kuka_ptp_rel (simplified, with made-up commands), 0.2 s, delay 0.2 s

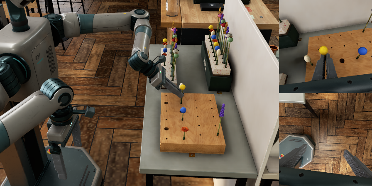R joints 104 83 -83 133 -74 104 -127, 378 -424 187, 0 0 -100, 0 -100 0, 128. L joints 88 29 -98 115 36 -87 97, 708 104 100, 74 7 -67, 9 -100 0, 6. Torso joints 585. Base. Camera 715 -1048 926, -14 80 -58, 99 16 -1

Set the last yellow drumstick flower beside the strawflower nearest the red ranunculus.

R: PTP_REL {A1 0.41, A2 -0.10, A3 -0.09, A4 -0.09, A5 0.26, A6 0.20, A7 0.07}
L: PTP_REL {A1 2.05, A2 6.20, A3 0.72, A4 6.77, A5 2.04, A6 -0.97, A7 -0.36}
L: GRIP(7.2)
SET_torso({t1 -1.9})
